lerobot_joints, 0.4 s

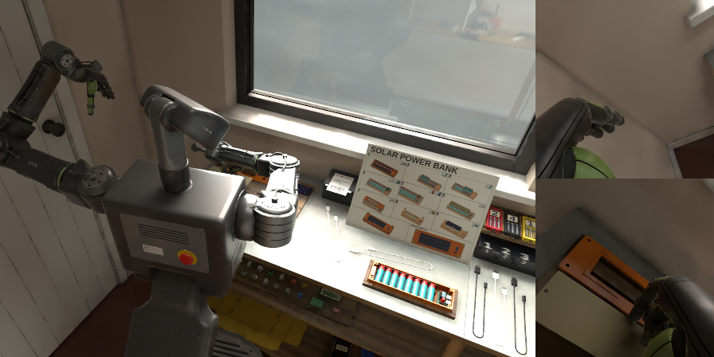R joints 75 -2 -94 67 38 -79 90, 571 74 41, 3 0 -100, 98 -21 3, 28, tips 16 17 107, 16 77 108, 6 44 68, -10 41 60, -21 40 54. L joints 110 83 -66 102 89 -97 18, 402 447 394, 0 0 -100, -100 0 0, 96, tips 15 12 123, 21 -106 124, 4 -106 125, -13 -107 122, -28 -104 102. Torso joints 389. Base. Camera -596 -346 1006, 77 17 -62, 24 -97 3
{"right_j1.pos": 74.8, "right_j2.pos": -2.3, "right_j3.pos": -93.9, "right_j4.pos": 67.0, "right_j5.pos": 37.9, "right_j6.pos": -78.5, "right_j7.pos": 90.3, "right_grip.pos": 29, "right_thumb_x.pos": 16.1, "right_thumb_y.pos": 17.2, "right_thumb_z.pos": 106.9, "right_index_x.pos": 16.2, "right_index_y.pos": 76.7, "right_index_z.pos": 107.6, "right_middle_x.pos": 6.2, "right_middle_y.pos": 43.6, "right_middle_z.pos": 67.6, "right_ring_x.pos": -9.6, "right_ring_y.pos": 40.7, "right_ring_z.pos": 60.3, "right_little_x.pos": -21.2, "right_little_y.pos": 40.4, "right_little_z.pos": 54.3, "left_j1.pos": 109.6, "left_j2.pos": 83.0, "left_j3.pos": -66.2, "left_j4.pos": 102.0, "left_j5.pos": 89.3, "left_j6.pos": -96.8, "left_j7.pos": 18.5, "left_grip.pos": 100, "left_thumb_x.pos": 15.1, "left_thumb_y.pos": 12.0, "left_thumb_z.pos": 123.1, "left_index_x.pos": 21.1, "left_index_y.pos": -105.6, "left_index_z.pos": 124.2, "left_middle_x.pos": 4.0, "left_middle_y.pos": -106.2, "left_middle_z.pos": 125.3, "left_ring_x.pos": -12.5, "left_ring_y.pos": -106.9, "left_ring_z.pos": 121.5, "left_little_x.pos": -28.1, "left_little_y.pos": -104.4, "left_little_z.pos": 102.2, "t1.pos": 389.3, "forward.pos": 0.0, "left.pos": 0.0, "turn_left.pos": 0.0}

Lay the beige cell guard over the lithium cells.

{"right_j1.pos": 76.0, "right_j2.pos": 13.4, "right_j3.pos": -89.3, "right_j4.pos": 91.2, "right_j5.pos": 37.6, "right_j6.pos": -88.2, "right_j7.pos": 91.7, "right_grip.pos": 14, "right_thumb_x.pos": 16.8, "right_thumb_y.pos": 21.0, "right_thumb_z.pos": 106.5, "right_index_x.pos": 16.8, "right_index_y.pos": 72.7, "right_index_z.pos": 106.5, "right_middle_x.pos": 6.1, "right_middle_y.pos": 43.6, "right_middle_z.pos": 67.5, "right_ring_x.pos": -9.8, "right_ring_y.pos": 40.9, "right_ring_z.pos": 61.0, "right_little_x.pos": -20.9, "right_little_y.pos": 40.4, "right_little_z.pos": 54.2, "left_j1.pos": 109.6, "left_j2.pos": 83.0, "left_j3.pos": -66.2, "left_j4.pos": 102.0, "left_j5.pos": 89.2, "left_j6.pos": -96.9, "left_j7.pos": 18.5, "left_grip.pos": 100, "left_thumb_x.pos": 15.1, "left_thumb_y.pos": 12.0, "left_thumb_z.pos": 123.1, "left_index_x.pos": 21.1, "left_index_y.pos": -105.6, "left_index_z.pos": 124.2, "left_middle_x.pos": 4.0, "left_middle_y.pos": -106.2, "left_middle_z.pos": 125.3, "left_ring_x.pos": -12.5, "left_ring_y.pos": -106.9, "left_ring_z.pos": 121.5, "left_little_x.pos": -28.1, "left_little_y.pos": -104.4, "left_little_z.pos": 102.2, "t1.pos": 389.2, "forward.pos": 0.0, "left.pos": 0.0, "turn_left.pos": 0.0}
